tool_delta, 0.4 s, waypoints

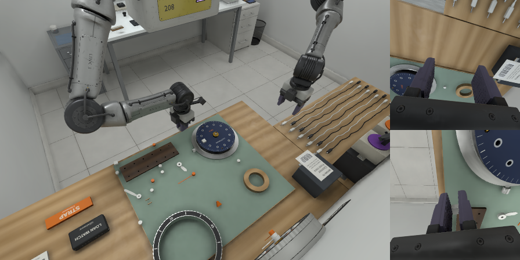R -42 678 591, 0 100 0, 72 0 -70, 14. L 384 565 604, 0 100 1, 63 0 -78, 60. Base. Camera 756, 1 77 64, 100 -2 0

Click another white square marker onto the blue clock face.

R587551501500500520486 L500500500
